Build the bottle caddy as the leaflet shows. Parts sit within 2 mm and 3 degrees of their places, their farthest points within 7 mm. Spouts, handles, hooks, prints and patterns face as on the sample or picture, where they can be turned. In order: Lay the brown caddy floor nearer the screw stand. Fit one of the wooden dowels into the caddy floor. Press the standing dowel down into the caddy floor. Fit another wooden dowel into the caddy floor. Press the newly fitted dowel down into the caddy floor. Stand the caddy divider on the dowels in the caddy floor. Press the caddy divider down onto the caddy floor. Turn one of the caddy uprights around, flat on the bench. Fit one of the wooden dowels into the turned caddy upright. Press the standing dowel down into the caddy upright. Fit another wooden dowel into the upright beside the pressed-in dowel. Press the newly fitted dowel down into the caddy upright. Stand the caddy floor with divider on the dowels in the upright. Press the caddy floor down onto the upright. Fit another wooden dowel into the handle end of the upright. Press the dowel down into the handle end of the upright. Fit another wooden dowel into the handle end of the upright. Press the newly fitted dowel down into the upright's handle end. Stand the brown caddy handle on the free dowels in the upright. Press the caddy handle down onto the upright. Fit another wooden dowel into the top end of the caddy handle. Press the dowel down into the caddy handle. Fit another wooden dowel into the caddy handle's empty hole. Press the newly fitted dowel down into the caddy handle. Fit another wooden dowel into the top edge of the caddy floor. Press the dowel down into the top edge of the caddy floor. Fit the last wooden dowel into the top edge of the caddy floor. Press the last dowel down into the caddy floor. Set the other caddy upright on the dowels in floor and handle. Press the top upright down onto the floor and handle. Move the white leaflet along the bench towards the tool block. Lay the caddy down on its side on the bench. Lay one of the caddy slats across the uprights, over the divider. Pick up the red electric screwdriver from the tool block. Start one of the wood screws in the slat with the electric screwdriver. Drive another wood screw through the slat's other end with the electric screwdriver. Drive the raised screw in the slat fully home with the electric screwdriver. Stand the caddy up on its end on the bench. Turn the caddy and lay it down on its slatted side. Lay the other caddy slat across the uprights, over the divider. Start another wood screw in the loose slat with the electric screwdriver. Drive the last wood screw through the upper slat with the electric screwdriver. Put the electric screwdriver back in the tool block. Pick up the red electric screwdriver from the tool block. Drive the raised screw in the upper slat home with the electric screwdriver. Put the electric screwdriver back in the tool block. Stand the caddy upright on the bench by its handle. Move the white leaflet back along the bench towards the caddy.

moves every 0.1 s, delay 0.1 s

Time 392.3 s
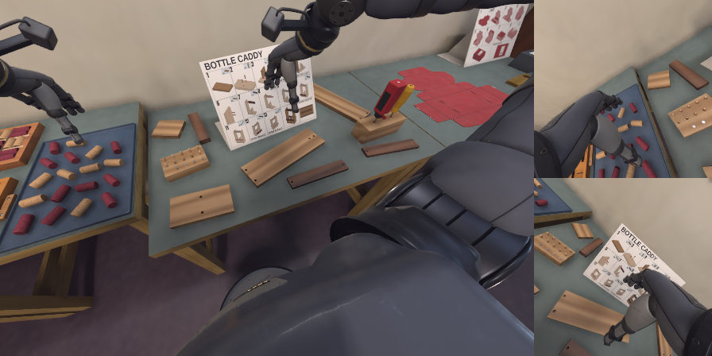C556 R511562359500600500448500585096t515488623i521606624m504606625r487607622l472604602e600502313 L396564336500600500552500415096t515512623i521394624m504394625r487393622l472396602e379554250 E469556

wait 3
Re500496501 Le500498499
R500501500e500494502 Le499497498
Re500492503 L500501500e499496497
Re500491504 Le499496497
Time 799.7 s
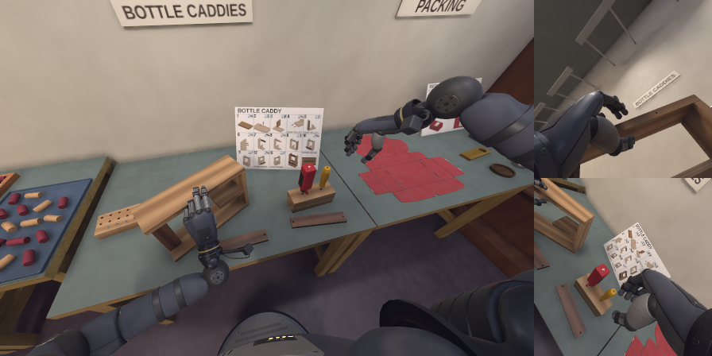C547 R568583356499600500435499576030t515525624i521569626m503569625r487570622l472572609e634550277 L453607339465500594500600500040t515481624i524426625m506425625r490460566l479461559e403619249 E488547

L494500514
L495500511
L497501507
hold
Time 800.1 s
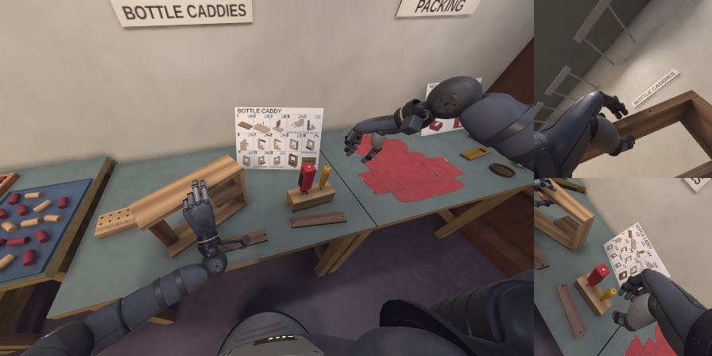C547 R568583356499600500435499576030t515525624i521569626m503569625r487570622l472572609e634550278 L451607344465499594499600500040t515481624i524426625m506425625r490460566l479461559e404618251 E488547

hold
Lt500496500i500503500m500504500
Lt500495500i500504500
Li500504500m500504500
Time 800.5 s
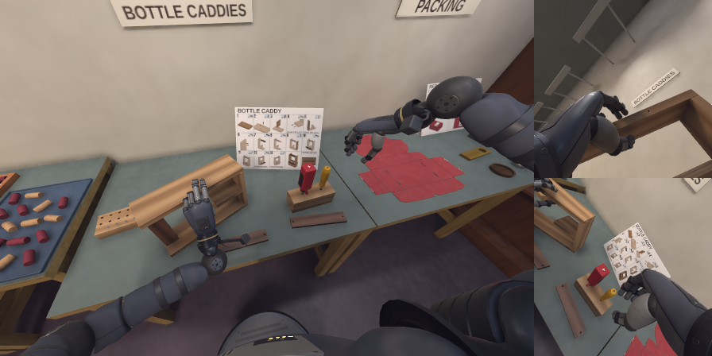C547 R568583356499600500435499576030t515525624i521569626m503569625r487570622l472572609e634550278 L451607344465500594499600500035t515478624i524428625m506428625r490460566l479461559e404618251 E488547

Lt500496500i500504500m500504500
Lt500497500i500504500m500504500
Lt500497500i500504500m500504500
Lt500496500i500504500m500504500
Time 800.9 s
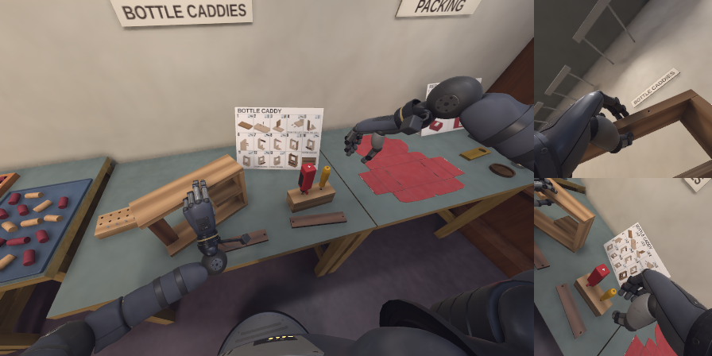C547 R568583356499600500435499576030t515525624i521569626m503569625r487570622l472572609e634550278 L451607344465500594499600500026t515474624i524433625m506433625r490460566l479461559e404618251 E488547

Li500504500m500504500
Lt500496500i500504500m500504500
Lt500496500i500504500m500504500
Li500504500m500504500
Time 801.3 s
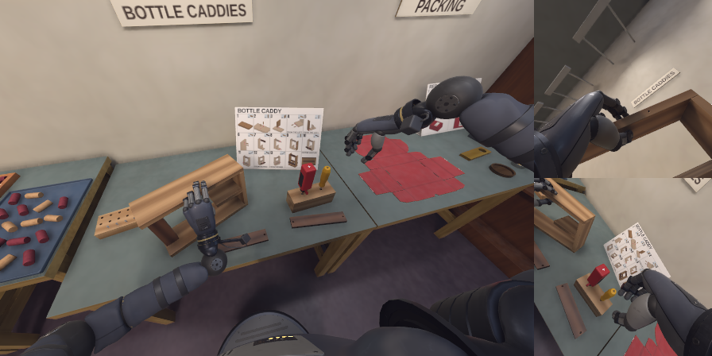C547 R568583356499600500435499576030t515525624i521569626m503569625r487570622l472572609e634550278 L451607344465500594499600500017t515470624i524438625m506438625r490460566l479461559e404618251 E488547

Lt500501500i500504500m500504500
Li500505500m500505500
L499500501t501486496i499505498m500505498r500500499
Lt503472490i498511496m500510495r500500497l500500498
Lt504462483i497515493m499515491l501500497
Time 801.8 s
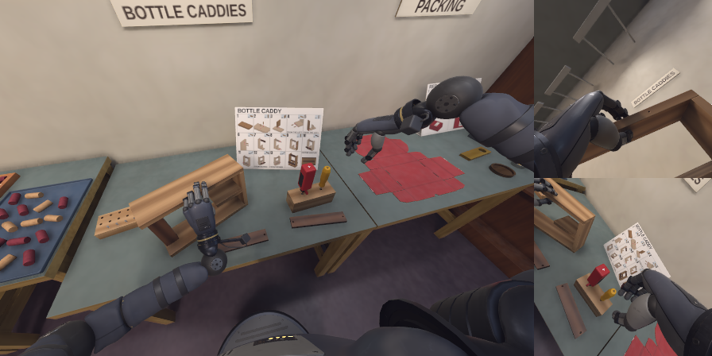C547 R568583356499600500435499576030t515525624i521569626m503569625r487570622l472572609e634550278 L451607344465500594499600500013t515469624i524441625m506441625r490460565l479461559e403618252 E488547

Lt504464484r500500497
Li497517493m499516492r500500497l501499497
Lr500500497
Lr500500497l500500498
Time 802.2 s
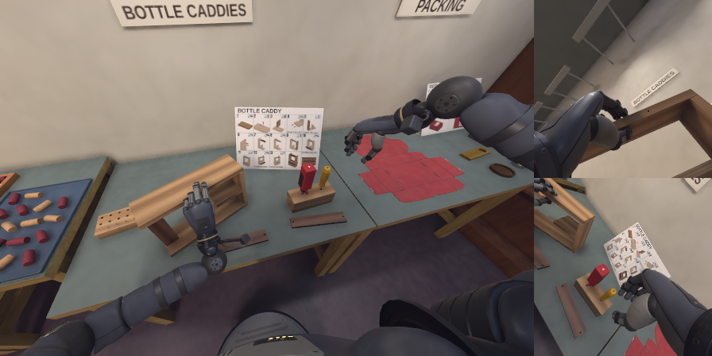C547 R568583356499600500435499576030t515525624i521569626m503569625r487570622l472572609e634550277 L451607344465500594499600500012t515468624i524441625m506441625r490460561l479460555e403618251 E488547

Lt503471488i497513495m499513494r500500497l500500498
L500499500t502475490i497512495m499511494l500500498
L500495500t503471488i497514495m499513494r500499497l500499498
L501490500500501500500t504468486i497515494m499515493
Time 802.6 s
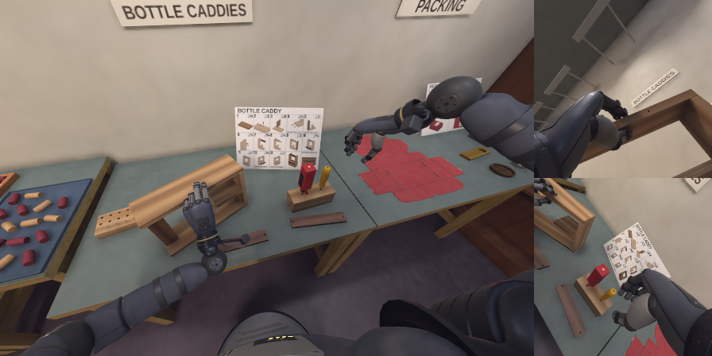C547 R568583356499600500435499576030t515525624i521569626m503569625r487570622l472572609e634550277 L451607344465500594500600500012t515469624i523441625m506441625r490460558l479460553e403618251 E488547

L506486500500505500500t503470488i498513495m499512494l500499499
L510485500501508500500t504466485i498512495m499512494r500499499l500499499
L512493499502508500500t505462483i498514494m500512493
L510501500502507501500r499498499l500499499
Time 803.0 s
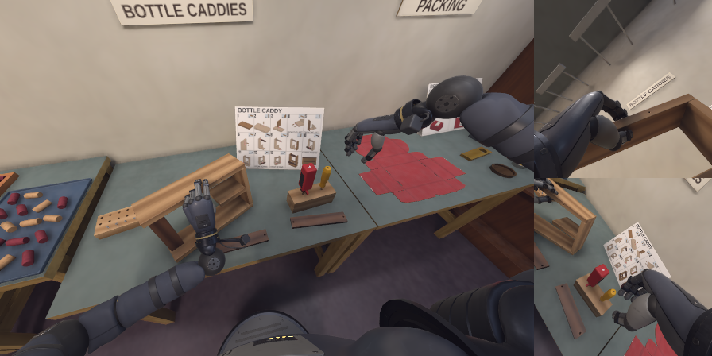C547 R568583355499600500435499576030t515525624i521569626m503569625r487570622l472572609e635550277 L454604345473501596500600499012t516470624i522442625m505443625r490459557l478459551e402617251 E488547

L506506500501505501500t504463483
L501506500m499513492
L500504500e500499503
hold
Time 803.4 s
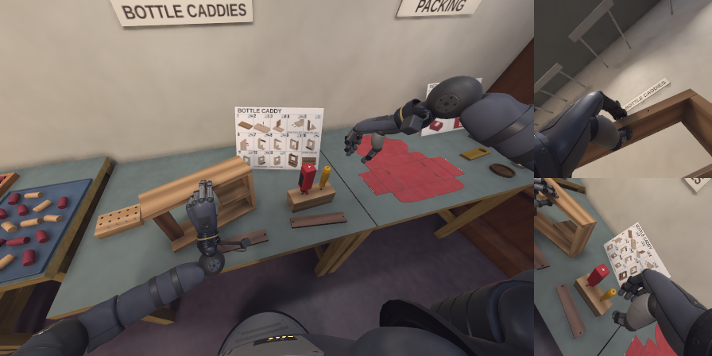C547 R568583356499600500435499576030t515525624i521569626m503569625r487570622l472572609e635550277 L456606345478500597499600500012t515469624i522442625m505442625r490457556l478458551e401616252 E488547

hold
hold
hold
L501499499
L501498498501500501500
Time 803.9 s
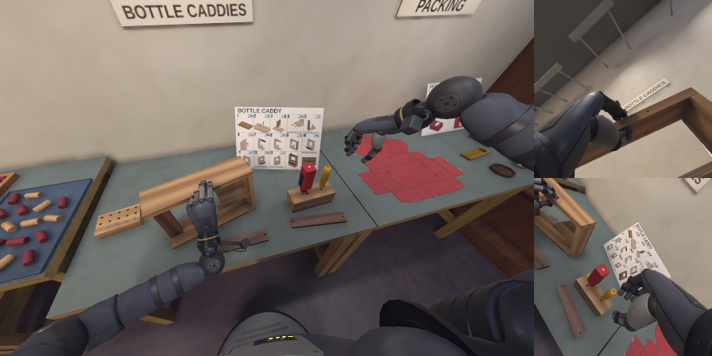C547 R568583356499600500435499576030t515525624i521569626m503569625r487570622l472572609e634550277 L456607345478500597499600500012t515469624i522442625m505442625r490457556l478458551e401616252 E488547

hold
hold
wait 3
L500497499500500500500
hold
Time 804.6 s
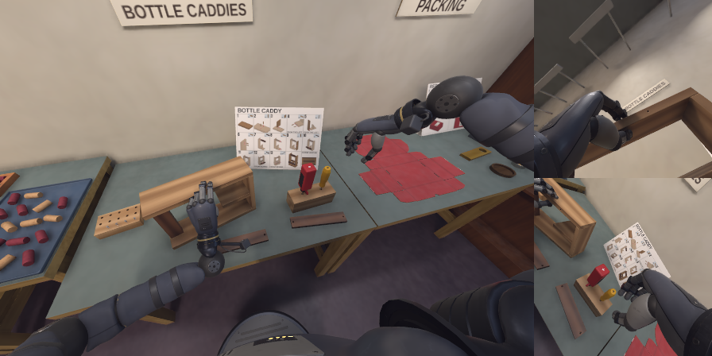C547 R568583355499600500435499576030t515525624i521569626m503569625r487570622l472572609e634550277 L456607344478499598498600500012t515470624i522443625m505443624r490457556l478458551e401616252 E488547

hold
hold
L501500499t502476492i500509497m500508496
Lt500496499i500501499m500501499
Lt500501500i500499500m500499500
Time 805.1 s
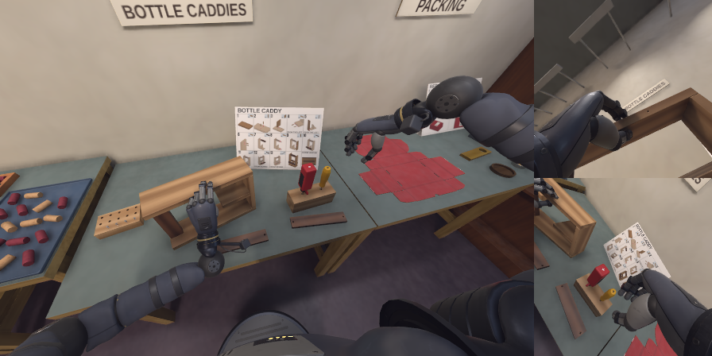C547 R568583356499600500435499576030t515525624i521569626m503569625r487570622l472572609e634550277 L456607345478499598498600500013t515471625i523442625m505442624r490457556l478458551e401616252 E488547

Lt500502500i499497500m500497500
Lt500502499i499496500m500496500
Lt500504499i500493500m500493500r500501501l500501501
Lt500511500i501486501m500486501r500503503
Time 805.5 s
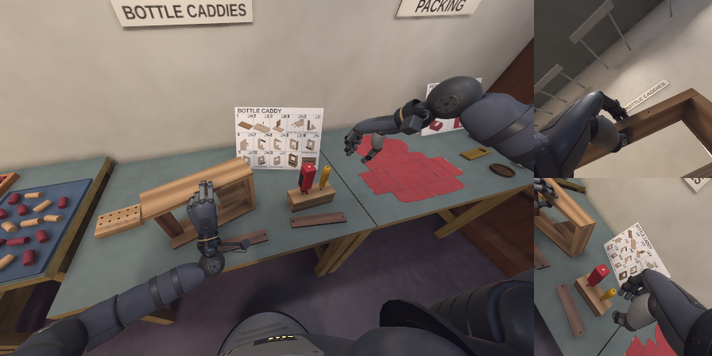C547 R568583356499600500435499576030t515525624i521569626m503569625r487570622l472572609e634550277 L456606345478499598498600501022t515475624i522438625m505438624r490458556l478458551e401616252 E488547

Lt500510500i501487501m501487501r500502506l501502505
Lt500505500i501491500r500501504l501501504
Lr500500503l501501506
Lt500498500i501499500r500500502
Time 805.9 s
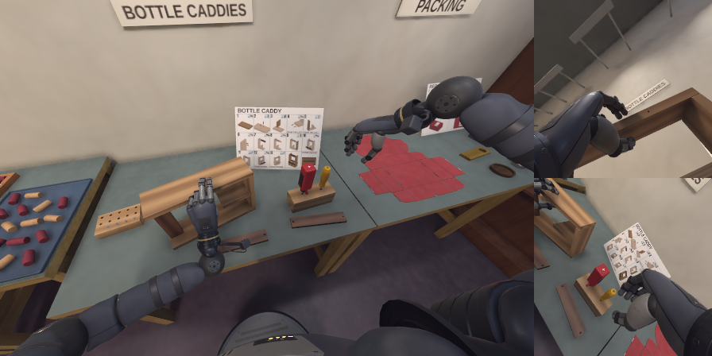C547 R568583356499600500435499576030t515525624i521569626m503569625r487570622l472572609e634550277 L456606345478499598498600500043t515483624i523425625m506425625r490460561l478460556e401616252 E488547

Ll500501504
Lr500500502l500500502
Lr500500502
Lr500500502
Lr500500502
hold
L500500499
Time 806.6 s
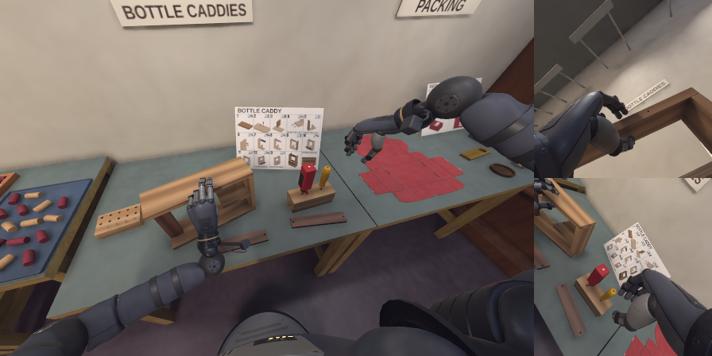C547 R568583356499600500435499576030t515525624i521569626m503569625r487570622l472572609e634550277 L456607345478499598498600500041t515482624i524425625m506425625r490460566l478461560e401616252 E488547

L500500497
L501500493501499500500
L503500488
L504500483
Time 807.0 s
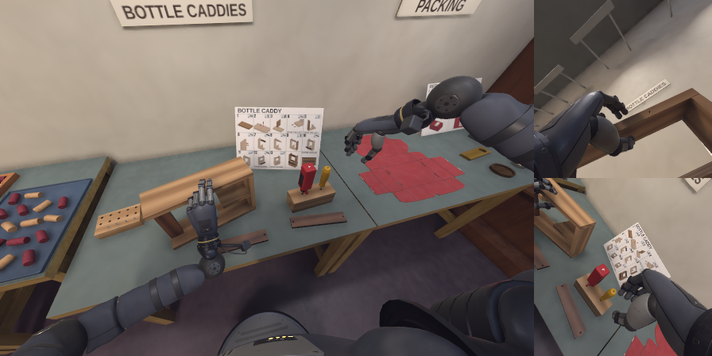C547 R568583356499600500435499576030t515525624i521569626m503569625r487570622l472572609e634550277 L457607342477498597498600501041t515482624i524425625m506425625r490460566l478461560e401617251 E488547

L505501478
L504501478500501500500t500499500i500501500
L501500481500502500500
L497500487500504499500
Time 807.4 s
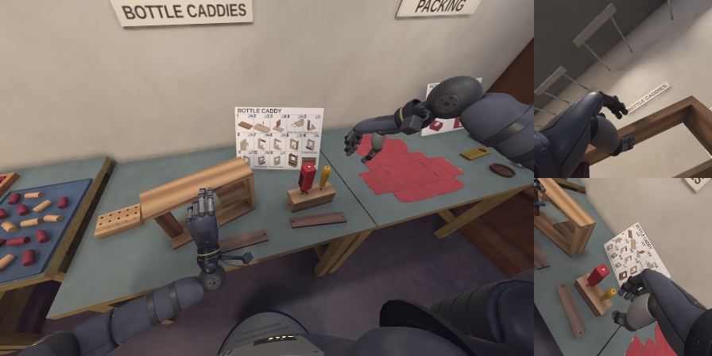C547 R568583356499600500435499576030t515525624i521569626m503569625r487570622l472572609e634550277 L458607333479499598498600501041t515481624i524426625m506425625r490460566l478461560e399617246 E488547

L494501493500506499500
L493501498500506499500
L494501501500505499500
L496501502500504499500
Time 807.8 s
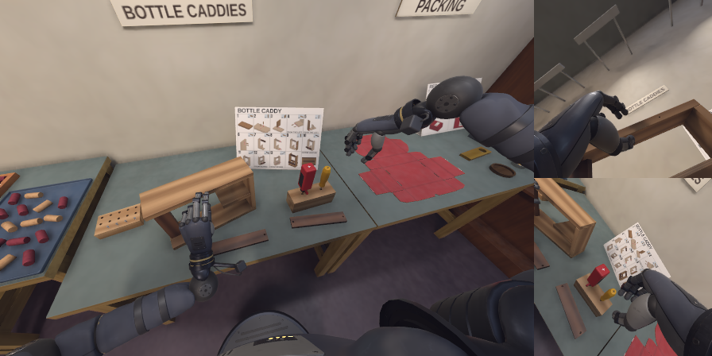C547 R568583356499600500435499576030t515525624i521569626m503569625r487570622l472572609e634550277 L456607331487499599500600501040t515481624i524426625m506425625r490460566l478461560e395614244 E488547

L498500501
hold
hold
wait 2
L499500503
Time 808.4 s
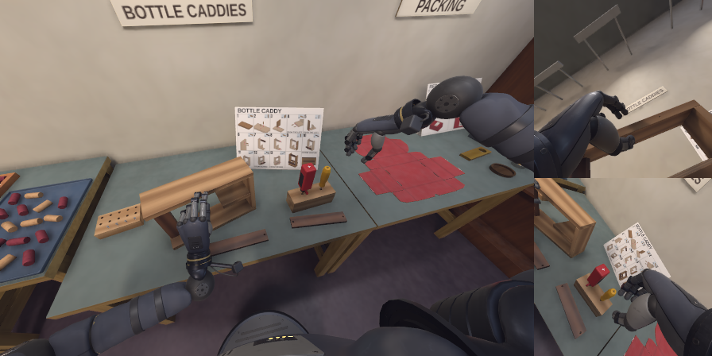C547 R568583356499600500435499576030t515525624i521569626m503569625r487570622l472572609e634550277 L456607332488499599500600501040t515481624i524426625m506425625r490460566l478461560e394613244 E488547

L499500506
L498499511499500500500
L498499515
L498499518
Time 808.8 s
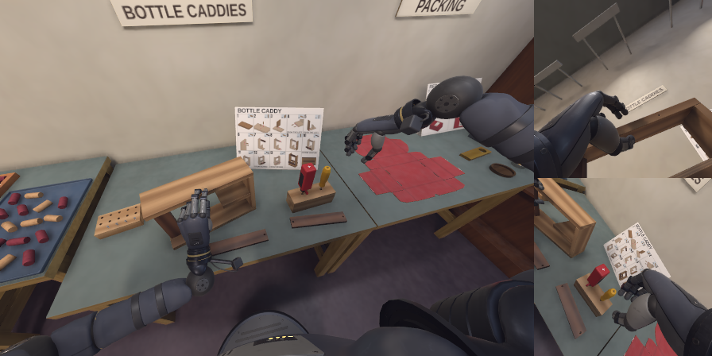C547 R568583356499600500435499576030t515525624i521569626m503569625r487570622l472572609e634550277 L455607336488500599500600500040t515481624i524426625m506425625r490460566l478461560e394613246 E488547

L498500519
L497500519e502497513
L497500518
L498500514
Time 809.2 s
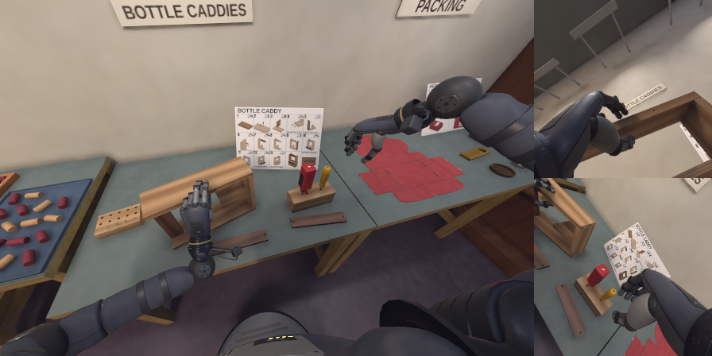C547 R568583356499600500435499576030t515524624i521569626m503569625r487570622l472572609e634550278 L454607344488500599500600500040t515481624i524426625m506425625r490460566l478461560e396612251 E488547

L499501511
L499500506
hold
hold
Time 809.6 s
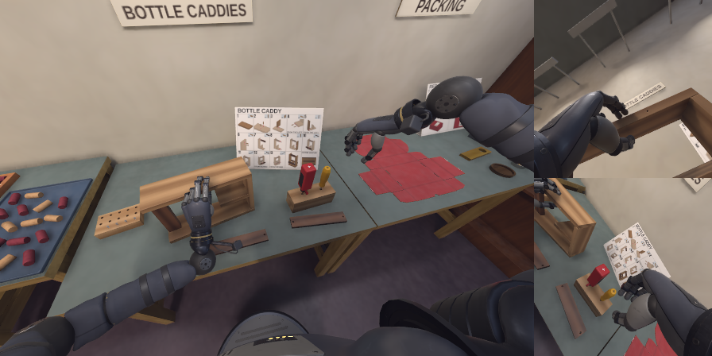C547 R568583356499600500435499576030t515525624i521569626m503569625r487570622l472572609e634550277 L454607347488500599500600500040t515481624i524426625m506425625r490460566l478461560e396613253 E488547

Lt500495500i500505500m500505500
hold
Li500505500m500505500
Lt500496500i500505500m500505500
Lt500496500i500505500m500505500
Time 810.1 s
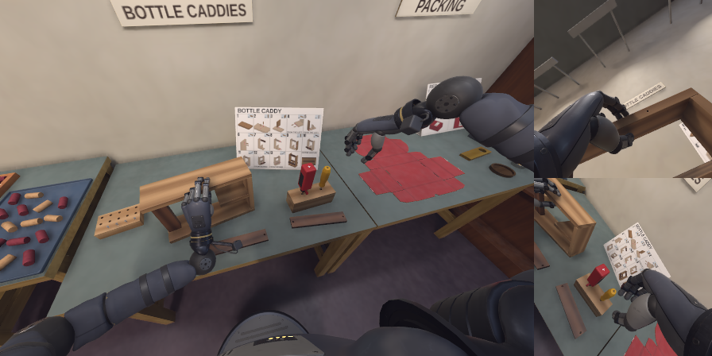C547 R568583356499600500435499576030t515525624i521569626m503569625r487570622l472572609e634550277 L454607347488500599500600500029t515476624i524432625m506431625r490460566l478461560e396613253 E488547

Lt500496500i500505500m500505500
Lt500496500i500505500m500505500
Lt500496500i500505500m500505500
Lt500496500i500505500m500505500
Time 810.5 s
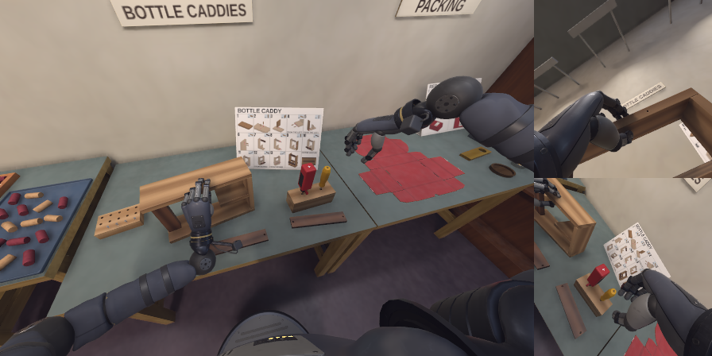C547 R568583356499600500435499576030t515525624i521569626m503569625r487570622l472572609e634550277 L454607347488500599500600500018t515471624i524438625m506438625r490460566l478461560e396613253 E488547

Lt500496500i500505500m500505500
Lt500501500i500501500m500505500
Lt501487496i499506497m500506497r500500499l501500499
Lt502473490i497513495m499511494r500500497l501500497
Lt504463483i497517492m499516490
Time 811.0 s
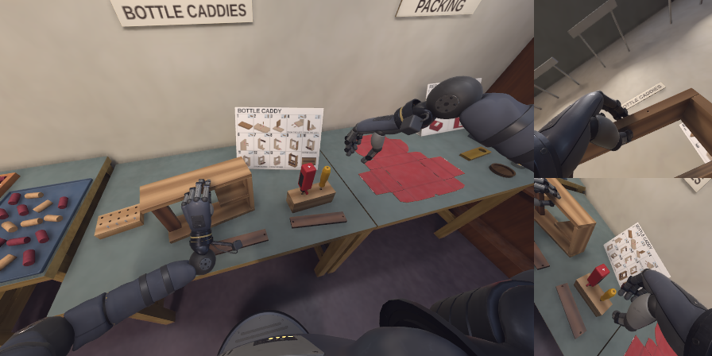C547 R568583356499600500435499576030t515525624i521569626m503569625r487570622l472572609e634550277 L454607347488500599500600500013t515469624i524441625m506441625r490460565l479461558e396612253 E488547

Lt504465484i497517493m499516491r500500497
Lt504468486i497516494m499515492r500500497l501500498
Lt502473489i497513495m498512494l501500498
Lt502475490r500500497l500500498
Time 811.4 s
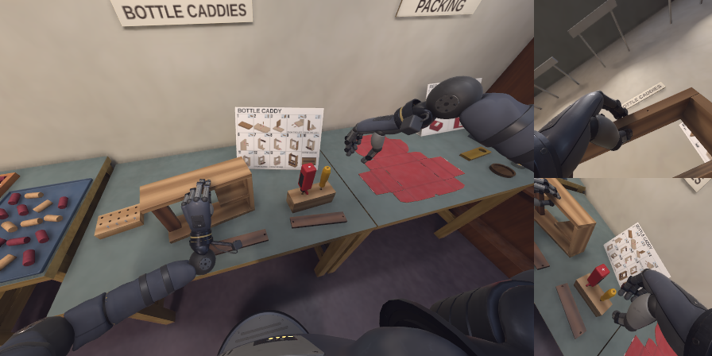C547 R568583356499600500435499576030t515525624i521569626m503569625r487570622l472572609e634550277 L454607347488500599500600500012t516468624i524441625m508441625r490460561l479461555e396612253 E488547

Lr500499497l500500498
L499499502499500500500l500500498
L498498504498500499500r500499498l500499498
L494497510495500497500t503473489r500499498l500499498
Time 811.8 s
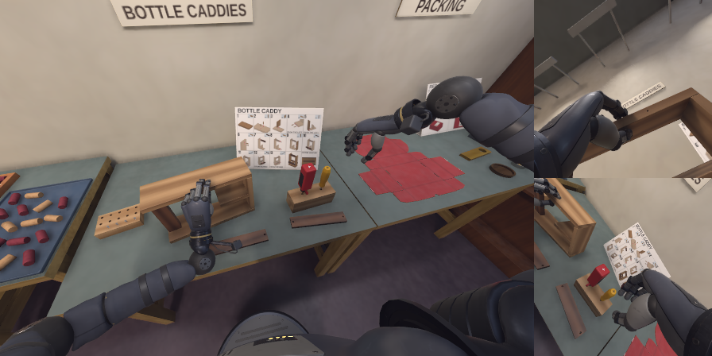C547 R568583356499600500435499576030t515525624i521569626m503569625r487570622l472572609e634550278 L453607347488502599501600499012t516469624i524441625m507441625r490459558l479460553e396612253 E488547

L489495517492500495500t503469487i497515494m498514493
L485494522489499494500t504467485i497517493m498516492r500499499l500499499
L482493526487499492500t504465484i496518493m498517491r500499499l500499499
L480495529485499491500l500499499
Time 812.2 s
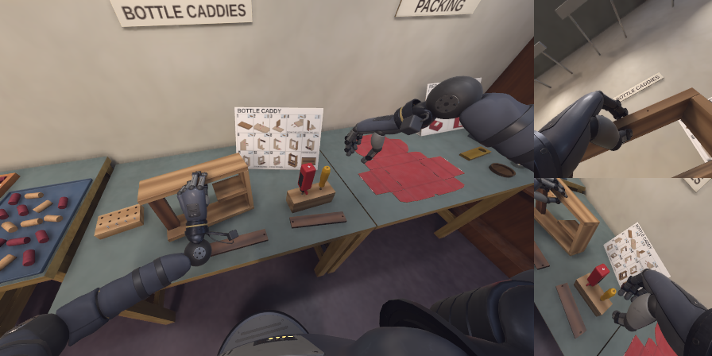C547 R568583356499600500435499576030t515525624i521569626m503569625r487570622l472572609e634550278 L448605356489517598510598484012t516468624i525441625m508441625r490458556l478459551e394610254 E488547

L478497530485499491500r499499499e492489510
L478500529485500491500e493488511
L478503529485500491500e494488511
L479506529484499491500e496488512
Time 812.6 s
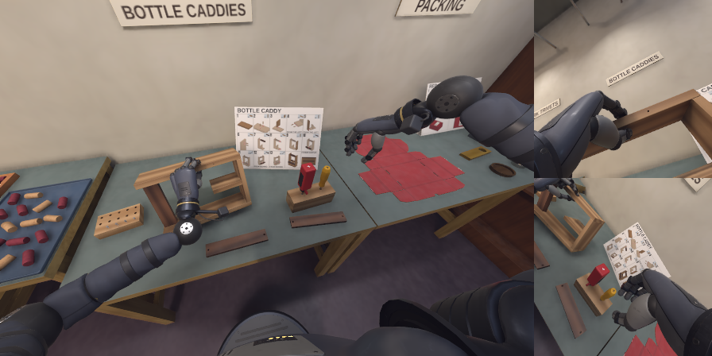C547 R568582356499600500435499576030t515525624i521569626m503569625r487570622l472572609e634550277 L441604368493538592522591464012t516467624i523440626m508440625r490458556l478458551e391605259 E488547

L479508529484499490500e497488513
L480511528484500490500t504467485i497520492m497519490r500499500e497488513
L480514527484500491500e498488514
L481517525484500490500e499487515
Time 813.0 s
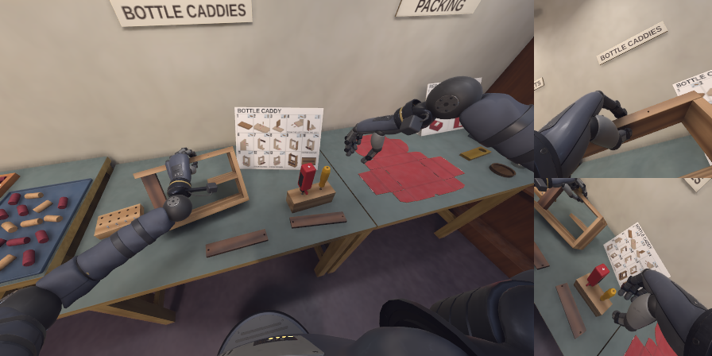C547 R568583356499600500435499576030t515525624i521569626m503569625r487570622l472572609e634550277 L433607381498558581533577445011t515467624i523441626m511440625r489457556l478458551e390600265 E488547

L483518525484500490500m494520489e500487516
L484518525485500490500e502487517
L484512525487499491500t505465484i498518492m495518490e503485519
L485512523487499491500
